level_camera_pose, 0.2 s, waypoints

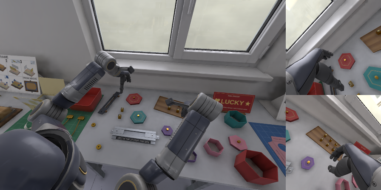R 206 448 324, 0 100 -1, 33 0 94, 20, tips 15 29 124, 23 65 126, 6 64 125, -10 41 66, -22 39 59. L -107 406 535, 0 100 0, -30 0 -95, 96, tips 15 12 123, 21 -106 124, 4 -106 125, -13 -107 122, -28 -104 102. Base. Camera 605, 0 67 74, 100 0 0
R552612331500600499533500594020t500500500i500500500m500500500r500500500l500500500 L473601384500600500470500405096t500500500i500500500m500500500r500500500l500500500 B500500500

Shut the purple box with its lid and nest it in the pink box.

R545623333500600500524500597021t500499500
